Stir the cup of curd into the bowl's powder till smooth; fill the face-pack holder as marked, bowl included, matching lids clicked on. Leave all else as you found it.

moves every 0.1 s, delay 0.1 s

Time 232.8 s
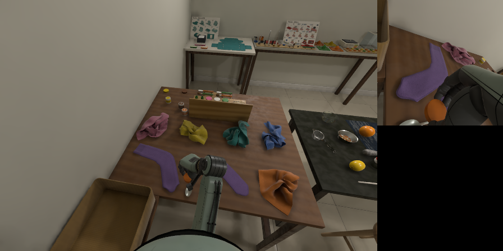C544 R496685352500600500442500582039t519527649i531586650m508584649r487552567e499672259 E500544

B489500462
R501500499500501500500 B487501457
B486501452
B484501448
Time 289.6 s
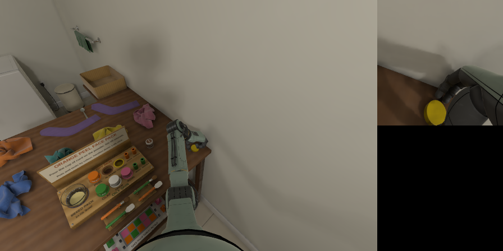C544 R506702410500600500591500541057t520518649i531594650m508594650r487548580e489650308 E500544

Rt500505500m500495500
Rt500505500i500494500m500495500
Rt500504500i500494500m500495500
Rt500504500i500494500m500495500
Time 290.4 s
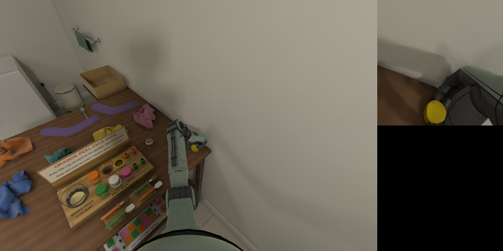C544 R506702410500600500591500541044t519521649i531585650m508583650r487548580e489650308 E500544

Rt502531492i498485496m500490496
Rt502529493r500500496
R500495500i498485496r500500497
R500486500m500489496r500500497
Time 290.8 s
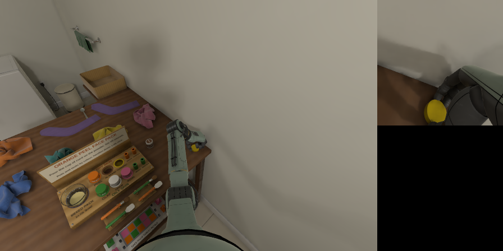C544 R506702410500600500591500541040t519525648i531584650m508583649r487548575e489650308 E500544

R495478502500499500500r500500497
R488472505500496500500t503521496i498488498m500492498r500501497
R477473508500492500500t503520496m500493498r500501497
R464478513500488500500r500501497
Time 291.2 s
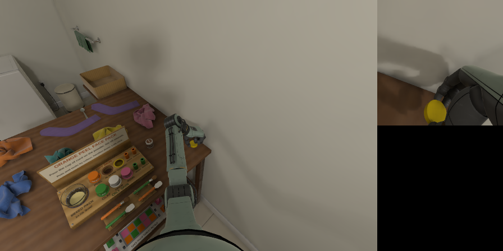C544 R503692412500600500589500545040t519525648i531585650m508583649r487549571e488649309 E500544

R457482516500486500500i499488497
R455483517500486500500r500501498
R457484516500486501500t502521496i499487497r500502499
R461485515500486501500t502520496i498488497
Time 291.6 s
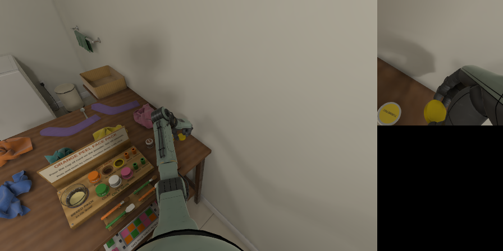C544 R484684419501600500578500563040t519525649i532585650m508583650r487550568e481644313 E500544

R468487512500489501500t502522495i498487497m500491497r499501499
R477491508501493500500t503525494i498486496m500490496
R487495505501495500500t503526493i498485496
Rt503526494
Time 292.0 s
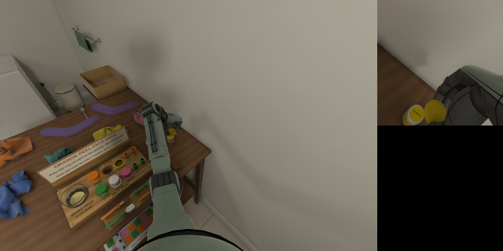C544 R471679423501600500568499574040t519525649i532584650m508583649r486551567e476640317 E500544

Rm499490497
R500500500
hold
R498505501
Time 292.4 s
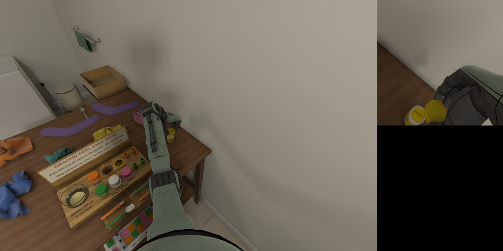C544 R470679424500600500567500574040t519525649i532584650m507583649r486551567e475640317 E500544

R497513504
R496521507t503527493i497485496
R494527508
R495528506
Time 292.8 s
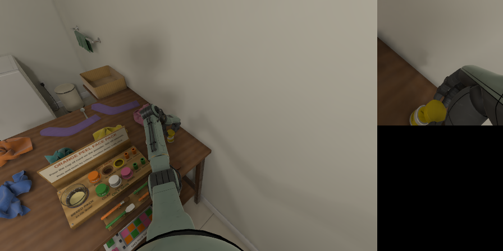C544 R469686426500600500567500574040t519525649i531584650m507583649r486551567e475638318 E500544

R498521503
R500512501
hold
hold
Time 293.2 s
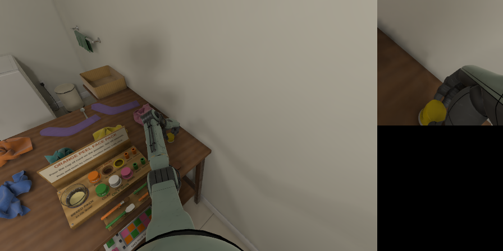C544 R468694427500600500567500574040t519525648i531585650m507583649r486551567e474637319 E500544

hold
hold
Rt502514498i499492499m500495499
Rt501500500i500499500m500499500
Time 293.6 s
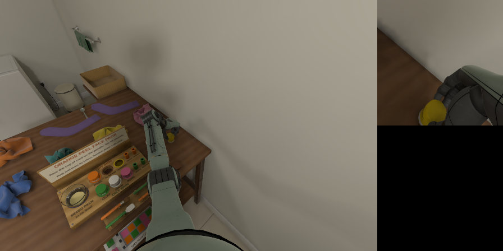C544 R468694427500600500567500574040t519525648i531585650m507583649r486551567e474637319 E500544

Rt500499500i500501500m500501500
hold
Rt499500500i500501500m500501500
Ri500501500m500501500
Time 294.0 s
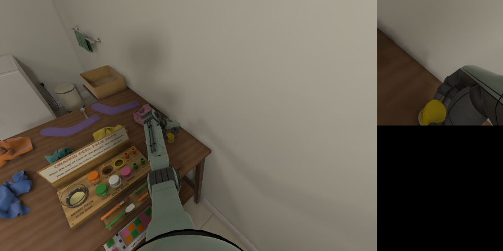C544 R468694427500600500567500574044t520522649i531586650m507584649r486551567e474637319 E500544

Rt500496500i500505500m500506500r500500501
Rt500493500i500508500m500511500r500498506
Rt500495500m501508500r501497508
Rt500499500i500503500r501497508
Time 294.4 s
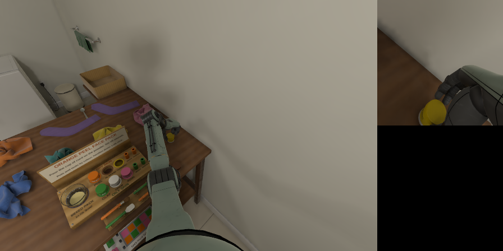C544 R468694427500600500567500574056t519518649i531593650m507592650r486550571e474637319 E500544

Rr501499506
Rr500500504
R500496500
R500489501r500500502
